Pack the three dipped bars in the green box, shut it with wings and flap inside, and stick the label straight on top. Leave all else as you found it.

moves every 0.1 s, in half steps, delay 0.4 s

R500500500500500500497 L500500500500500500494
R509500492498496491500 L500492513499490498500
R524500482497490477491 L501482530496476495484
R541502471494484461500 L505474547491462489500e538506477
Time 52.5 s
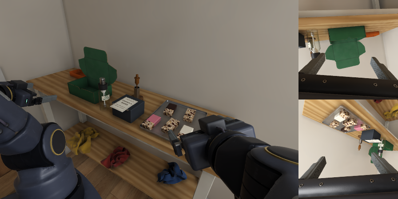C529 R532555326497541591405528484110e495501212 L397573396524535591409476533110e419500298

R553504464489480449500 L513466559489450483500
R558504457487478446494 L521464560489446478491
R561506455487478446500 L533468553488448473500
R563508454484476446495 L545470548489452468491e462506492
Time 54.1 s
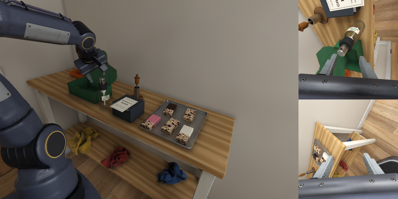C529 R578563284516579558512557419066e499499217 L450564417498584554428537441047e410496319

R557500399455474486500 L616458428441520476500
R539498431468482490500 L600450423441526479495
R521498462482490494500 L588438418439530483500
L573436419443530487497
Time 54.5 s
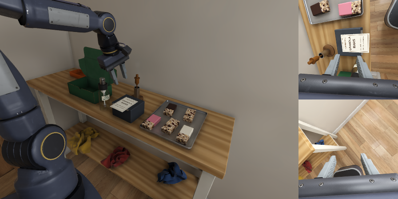C529 R595565260524592531542520411056e505499222 L478562406522596519434529430034e410497338

L556446436456526490500
L539460453467518491500e525520552
L518478475482510494500
hold
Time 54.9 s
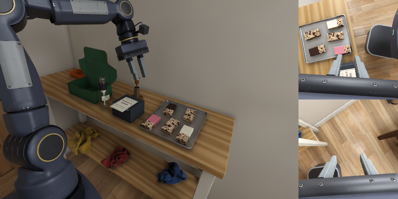C529 R602566248526595516552500415056e510499225 L500549388533589469423506437026e418501360

hold
hold
hold
hold
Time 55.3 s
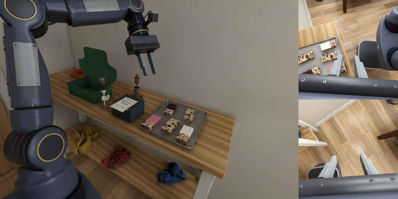C529 R602565248527595516552500414056e510499225 L505544382532582453417500444026e421503366

R496498498
hold
hold
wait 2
B500505503
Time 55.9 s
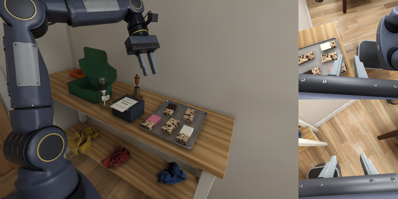C529 R602565248527595516552500414056e510499225 L505544382533582453417500444026e421503366

B499513507
B499523511
B498532515
B498540520
B497547524
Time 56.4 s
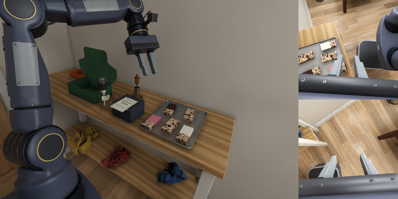C529 R602566249526595516552500415056e509499226 L505544382533582453418500443026e421503367

B496555528
B495560531
B495565534
B495569535
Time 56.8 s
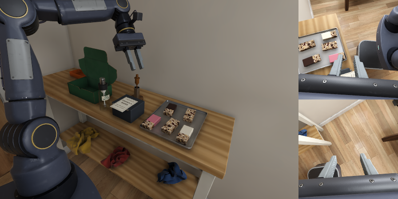C529 R593566271525595518557500418056e502499243 L488544399535582455421500438026e405503378

B494572536
B494574537
B494575538
B494574538
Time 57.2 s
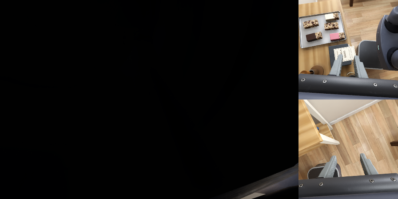C529 R578565301524595520563500423056e492499262 L464544419539582458426500432026e386503390

B494571536
B494569535
B495564533
B496560531
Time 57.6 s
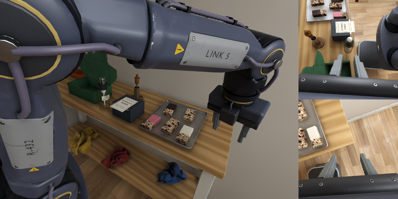C529 R552565343522595522572500431056e469499296 L424544447544582463435500424026e347503409

B497553527
B497546523
B497539520
B498530516
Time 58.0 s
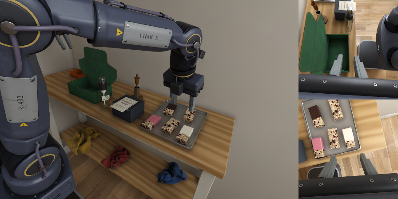C529 R528565373519595524578500438056e450499319 L391544464547582467443500418026e317503420

B499520511
B499512506
hold
hold
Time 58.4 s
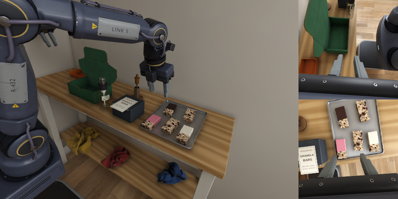C529 R513565389518595525582500442056e439499330 L371544473549582470447500415026e302503424

hold
hold
hold
hold
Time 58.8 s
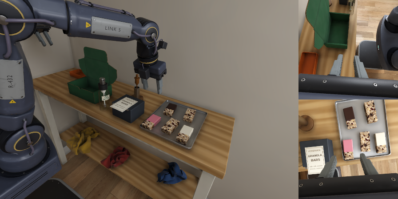C529 R509565394518595525583500443056e435499334 L365544475549582471448500414026e295503426

R499506498e500508500 L499506498e500508500
R499520498e500522500 L499520498e500522500
R499538498e500538500 L499538498e500538500
R499550498e501544502 L499550498e500544500
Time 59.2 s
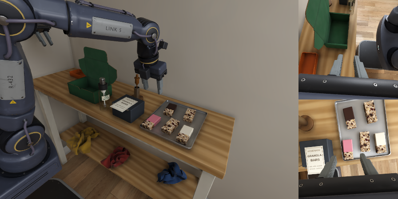C529 R509565393518595526583500444056e435499334 L366544475549582471448500414026e296503426

R499554498e501546502 L499554498e500546500
R499548498e501544502 L499548498e500544500
R499542498e500544500 L499544498e500544500
R499540498e500544500 L499540498e500544500
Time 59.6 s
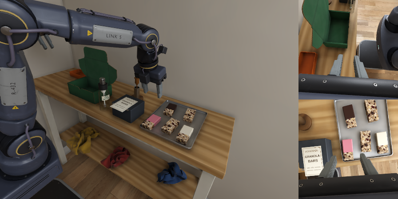C529 R509571393518595526583500444056e435503334 L366550475549582471448500414026e296507426

R499540498e500544500 L499540498e498544501
R499538498e500542500 L499538498e498544501
R499528498e499542498 L499530498e501544502
R499514498e499528498 L499514498e501528502
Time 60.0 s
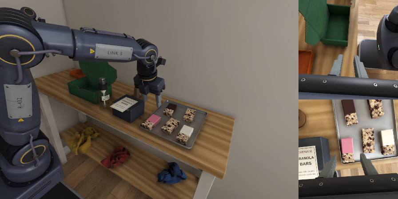C529 R509581393518595526583500444056e435512334 L366560475549582471448500414026e296516426

hold
hold
hold
hold
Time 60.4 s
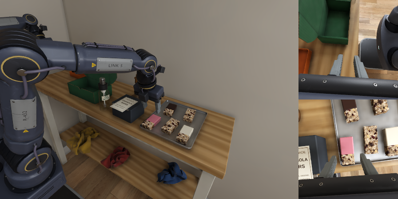C529 R509588393518595526582500443056e435521334 L366567475549582471448500414026e296525426

R500526503
R501552507
R501570507500498500500
R501566504500498500497
R500558503
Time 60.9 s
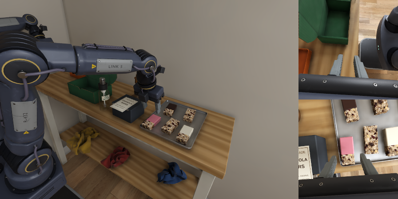C529 R509589393518595526583500444056e435522334 L366567475549582471448500414026e296526426

R500546503
R500526500500500500497
R499510498
hold
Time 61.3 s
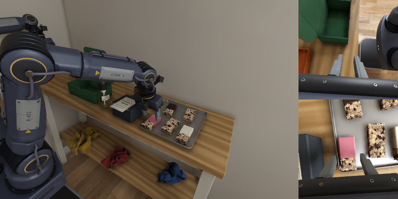C529 R509600395517595526583500444056e437523337 L366567475549582471448500414026e296526426

R499498498502500499497
hold
R499498498500500500497
hold
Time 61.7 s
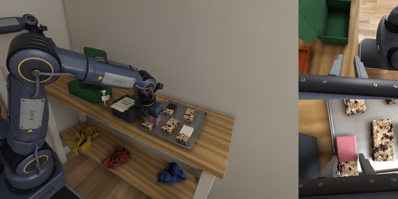C529 R510607395517595525583500444050e439523339 L366567475549582471448500414026e296526426

R499498498500500500497
hold
hold
R499498498500500500497
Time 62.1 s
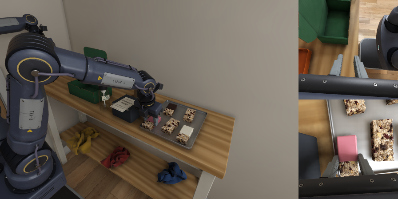C529 R509607395517595526583500444045e439523339 L366567475549582471448500414026e296526426

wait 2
R500474500
R500446500
R494418502
R484412506
R471406516
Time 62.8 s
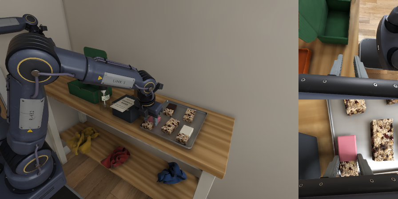C529 R509607395517595526583500444042e439523339 L366567475549582471448500414026e296526426

R456412526
R440416534500498500500
R431424539
R423430542
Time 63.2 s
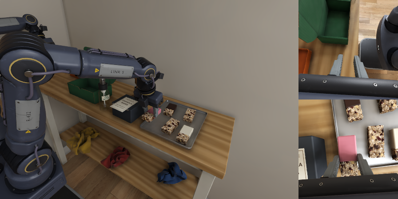C529 R508593396517595526583500444042e436522336 L366567475549582471448500414026e296526426

R420432545500498500500
R419438546
R415442551
R412452554501498502500
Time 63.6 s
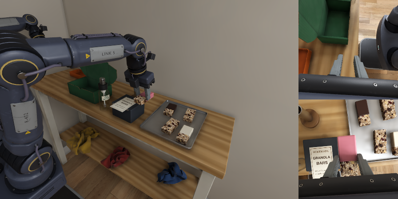C529 R497576403517595526584500445042e433522331 L366567475549582471448500414026e296526426

R411458555
R408466558500498500500
R410474561500498500500
R408486565
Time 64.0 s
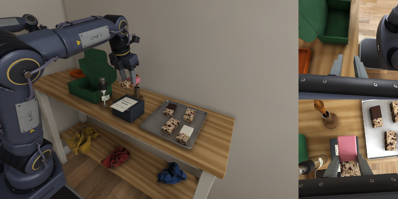C529 R481563413517595526584500446042e432521331 L366567475549582471448500414026e296526426

R408494565
R410506566
R412516567502498499500
R415526567
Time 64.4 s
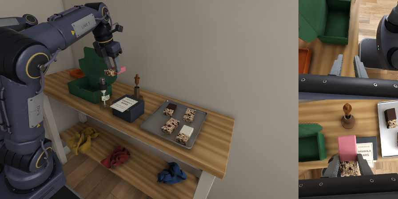C529 R460556427517595526585500447042e432521340 L366567475549582471448500414026e296526426

R417532566501498502500
R418540565
R423546561e471504560
R422554559
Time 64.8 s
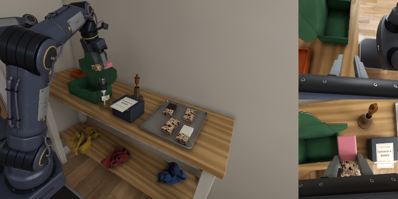C529 R444557439517595526585499447042e431521348 L366567475549582471448500414026e296526426

R423558558
R429562556
R435562553
R446554542
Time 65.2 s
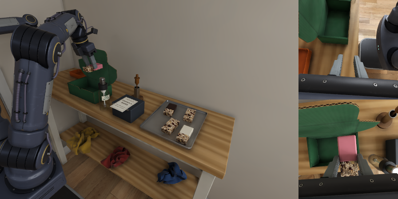C529 R428565453516595526585500448042e427521361 L366567475549582471448500414026e296526426

R462540529
R479522515
hold
R500498497
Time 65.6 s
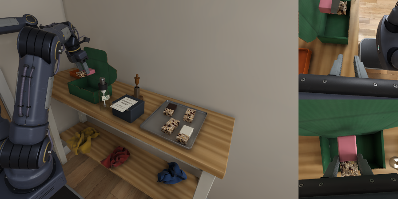C529 R413578465516595526585500448042e421524373 L366567475549582471448500414026e296526426

hold
hold
hold
R502498496
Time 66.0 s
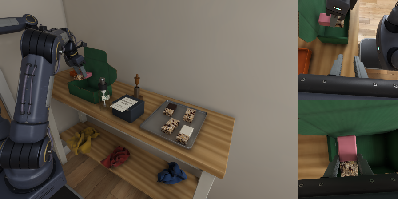C529 R408584470516595526585500448042e418525378 L366567475549582471448500414026e296526426

R503498495
hold
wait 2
R501522502500498500500
R502548506
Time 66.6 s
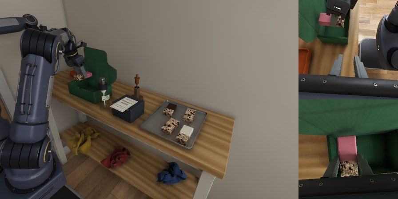C529 R408584469516595527585500448042e419525378 L366567475549582471448500414026e296526426

R506568508
R505572506
R502570506
R499564506
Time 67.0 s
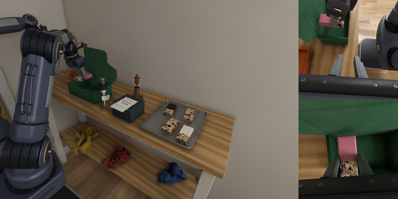C529 R408587470516595526586500449042e419525378 L366567475549582471448500414026e296526426

R495546507
R489530509500500500509
R491510505
hold
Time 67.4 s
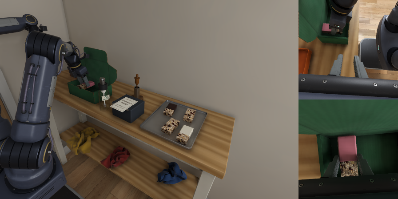C529 R409601472516595526586500448042e419527382 L366567475549582471448500414026e296526426

hold
R500498497
hold
hold
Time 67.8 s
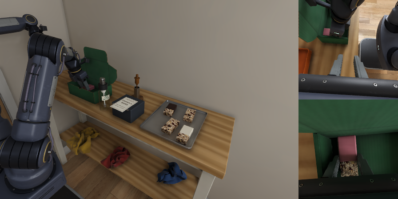C529 R407607474516595526586500448051e418529385 L366567475549582471448500414026e296526426

R499470496
R496440493
R495412488
R497400484
R508394478
R521400469
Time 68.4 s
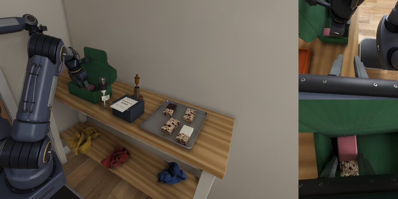C529 R407605473516595526586500448051e418529385 L366567475549582471448500414026e296526426

R547416453502500499500
R568434441
R583444431
R583450431
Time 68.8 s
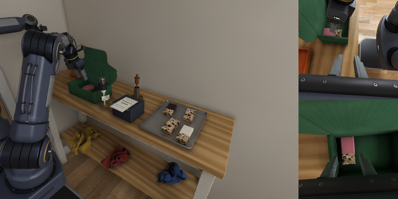C529 R407586471516595526586500449051e418526379 L366567475549582471448500414026e296526426

R585456430
R585462430500500500505
R588464428
R590466424500502500500
